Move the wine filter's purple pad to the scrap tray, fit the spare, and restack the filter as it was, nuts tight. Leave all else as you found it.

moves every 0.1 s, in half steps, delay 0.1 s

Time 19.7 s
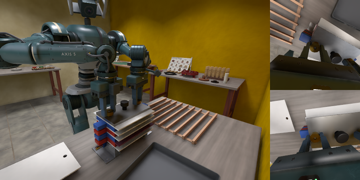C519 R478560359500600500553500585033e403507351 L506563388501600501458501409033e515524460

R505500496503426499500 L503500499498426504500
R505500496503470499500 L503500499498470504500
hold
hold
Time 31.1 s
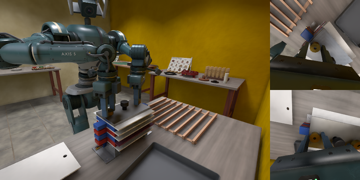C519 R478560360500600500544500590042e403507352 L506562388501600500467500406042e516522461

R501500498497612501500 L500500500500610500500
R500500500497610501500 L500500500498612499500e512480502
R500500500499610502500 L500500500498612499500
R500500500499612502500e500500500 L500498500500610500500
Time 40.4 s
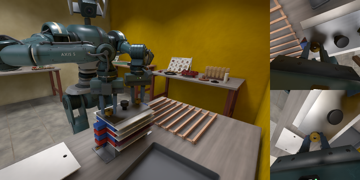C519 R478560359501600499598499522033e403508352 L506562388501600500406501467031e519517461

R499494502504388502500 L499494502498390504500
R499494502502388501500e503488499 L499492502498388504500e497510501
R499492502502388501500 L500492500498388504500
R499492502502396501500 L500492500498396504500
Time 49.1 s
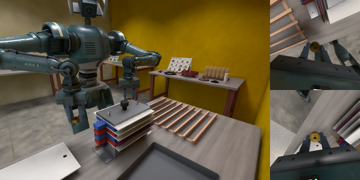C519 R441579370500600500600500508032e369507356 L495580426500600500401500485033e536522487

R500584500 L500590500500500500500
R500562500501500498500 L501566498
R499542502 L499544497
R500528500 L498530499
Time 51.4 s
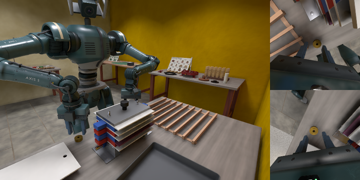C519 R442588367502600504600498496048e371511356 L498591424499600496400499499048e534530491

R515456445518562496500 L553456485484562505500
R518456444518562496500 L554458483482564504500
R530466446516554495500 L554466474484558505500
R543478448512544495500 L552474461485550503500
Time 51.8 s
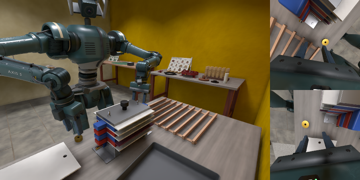C519 R445579355510598514588498452048e367507357 L510581421490599486410497543048e540522498

R554490452509534496500 L546486450489540503500e499484479
R560498459506526497500 L542496441492530503500
R556506470505518498500 L530504441493520501500
R551508484503512499500e548506489 L516506447496514500500
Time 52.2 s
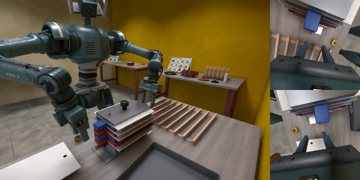C519 R457576346517597518574499433048e375510355 L520579409483597482425499566048e540519494

R542506502500508500500e538504493 L498506456498510499500
R535506516 L484506465498504499500
R528508524 L476506472
R526508527 L474508473
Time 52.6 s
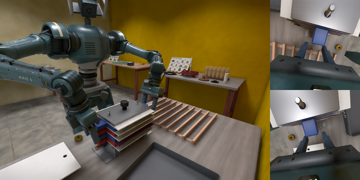C519 R467578347518597518570500429048e385512353 L518580400482597482429500570048e535520484

R523508525 L475508474
R521506520 L478506477
R513504514 L484504487
hold
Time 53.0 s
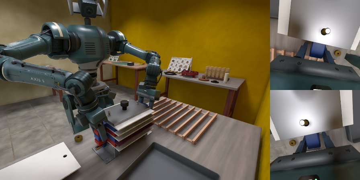C519 R471579352518597518571500429048e388513353 L514581395482597482429500570048e533521480

R499500502 L500500500
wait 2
L500500500
R502500501
R504502502 L496502498500502500500
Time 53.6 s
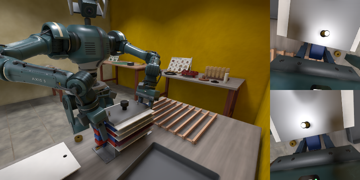C519 R471579352518597518571500429048e388514353 L513582395482597482429500570048e532521479

R504502502501500498460 L496502498500502500460
R502502501501500498460 L498502499500500500460
R500500500500500500460 L500500500500500500460
R502500501500500500464 L500500500500500500461
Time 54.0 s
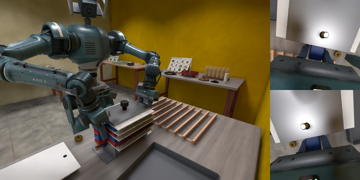C519 R472580352519597518571500429033e388514353 L513582395482597482429500571032e532521479

hold
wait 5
R503488499 L501488498
R503478499 L501476498
R503462499 L501462498
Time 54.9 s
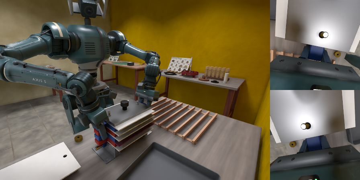C519 R472580352519597518571500429032e388514353 L513582395482597482429500571032e532521479

R503452499 L500454500
R503456499 L502452501
R501466498 L500460500
R501478498 L500474500e504486500
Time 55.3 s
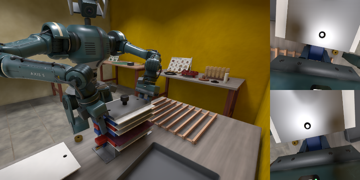C519 R472573353519596519570500429032e387512352 L513575395482597482429500571032e533518479

Le504492502
R501492498
L500492500
R501490498 L500490500
R501480498 L500478500
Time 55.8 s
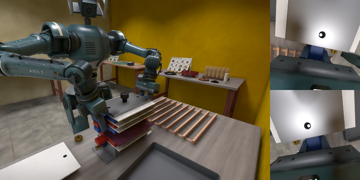C519 R472571352519596519570500429032e387511352 L513573395483597483429500571032e533517479

R501464498 L500464500
R501446498 L500446500
R502434496 L500432500
R501426498 L499426502
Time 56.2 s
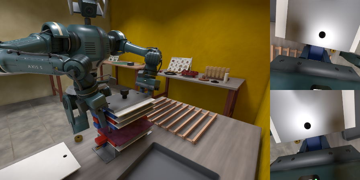C519 R472566352519596519570500429032e387509352 L513567395483597483429500571032e534514478

R504428502 L503426506e511466506
R519446524e523478494 L520446526e519476528
R536468548 L539466552e530484551
R550482569 L553484572e535494572
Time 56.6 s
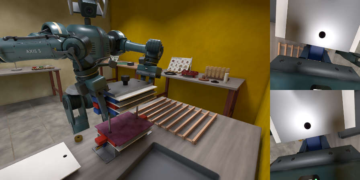C519 R474553354520596519571500429032e388505351 L514554397483597482429500570032e536508480

R557490577 L560492581e532502582
R560496581 L562498584e527502586
R560498581 L562498584e521500585
R560498581 L562498584e516500587
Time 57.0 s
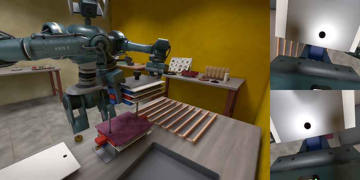C519 R486551371519596518571500429032e401506351 L527553413482597482429500570032e543508497

R560498581 L562496584e510500584
R560498581 L565496583e506496580
R560498581 L563496582e501492580
R558500580 L562498584e498492573
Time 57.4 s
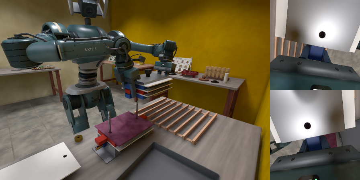C519 R500552389519597518571500429032e419507355 L540554431482597482429500571032e546508515

R556504579 L561504581e494498569
R550522569 L555522572e491502561
R540542557 L546542558e490510545
R524562537 L528560537e492520525
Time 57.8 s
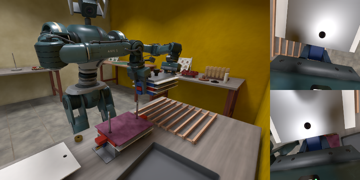C519 R513555406519597518570500429032e435508362 L553557448481597482429500571032e544508530

R509574518 L515572519e494520512
R500580504 L504578505
R497578501 L502578501
R496574503 L502576501
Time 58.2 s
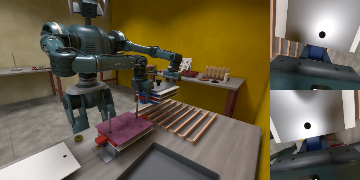C519 R517574410519597518570500429032e439519367 L557576453481597482430500571032e542515533

R496568503 L502570501
R496554503500498500500 L501554498
R496538500 L501538498
R496524500 L501524498
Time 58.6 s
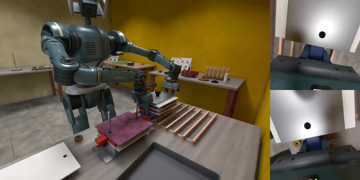C519 R517588411518597518570500429032e439525370 L557590453481597482430499572032e541519531

R496518503 L500516500
R496514503 L500514500
R496512503 L500512500
R497504501
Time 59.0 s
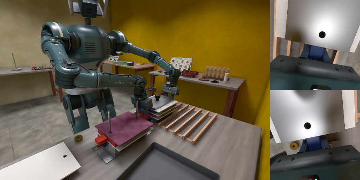C519 R517594411518597518570500429032e439528371 L557596453481597482430500572032e541522530

hold
hold
R500496500500500500500
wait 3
R500500500500500500516
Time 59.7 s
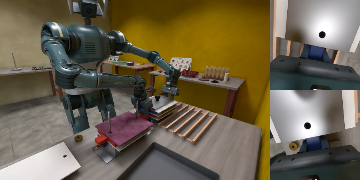C519 R517594410519597518570499429032e439528371 L557596453482597482430500572032e541522530

hold
hold
hold
hold
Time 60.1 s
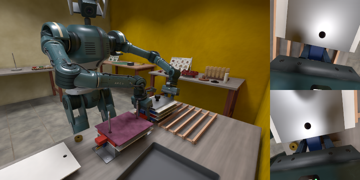C519 R517594411519597518570499429048e439528371 L557596453482597482430500572032e541522530

hold
R498496499
R493486496500498500500
R490468493
R487446486
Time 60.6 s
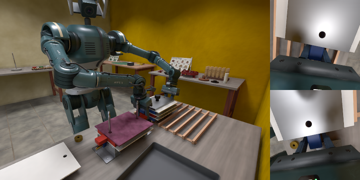C519 R515591410519597518571499429048e438526370 L557596453482597482430500572032e541522530

R483432485498498499500
R478432486495494493500 L501504498
R474446493490490484500
R472472501483484473500
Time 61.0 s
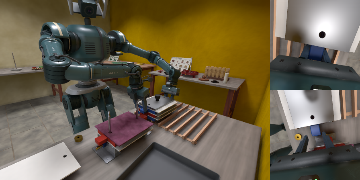C519 R511578407522596516573494431048e434521365 L557596453482597482430500572032e541522530

R471494512477478466500
R473500517475476462500e458500481
R473498517475476462500
R474496516475476462500
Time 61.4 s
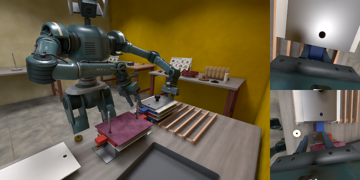C519 R505576410545589505577464448048e424520360 L557596453482597482430500572032e541522530

R472498515475476462500
R473496517475476462500
R473494517475476462500
R471494517474478459500
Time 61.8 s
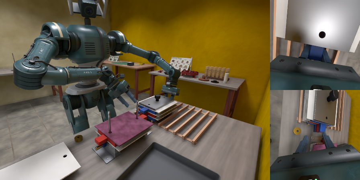C519 R498575414568573500570435472048e415524358 L557596453482597482430500572032e541522530

R468496510474484459466
R465498498472494458500
R464502483472508458500
R463508467476524463500
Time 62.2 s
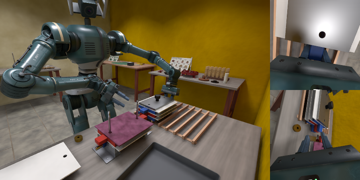C519 R491575415587550494549413493034e401533359 L557596453482597482430500572032e541522530

R466510453481534467500
R467512447486540470500e473540531
R468514445490544472500
R467514447489546474500
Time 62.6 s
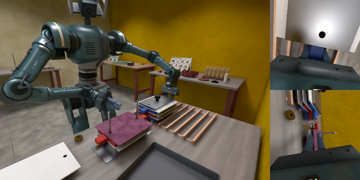C519 R482578404589523462523403495014e390545368 L557596453482597482430500572032e541522530

R464514448489544474500
R466512453491540475500
R471512460492534480500
R479508471494526486500e508518520
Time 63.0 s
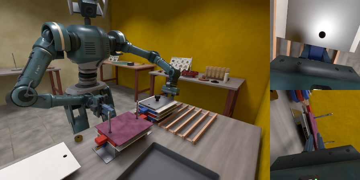C519 R475581395578506438505400498014e388551373 L557596453482597482430500572032e541522530

R487506482496516491500
R495504493
R499502497
hold
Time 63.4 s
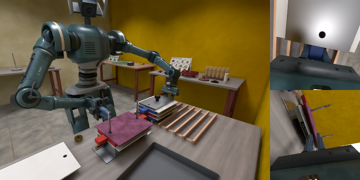C519 R473582392572500431499400500014e389554376 L557596453482597482430500572032e541522530

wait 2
R511500492
R521500486
R525500482
R525500482
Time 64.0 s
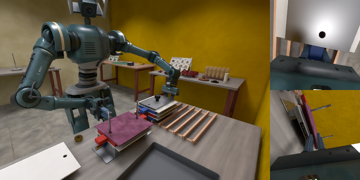C519 R475582390572500431500400500014e390554376 L557596453482597482430500572032e541522530

R521500482
R518500482
hold
R504500497
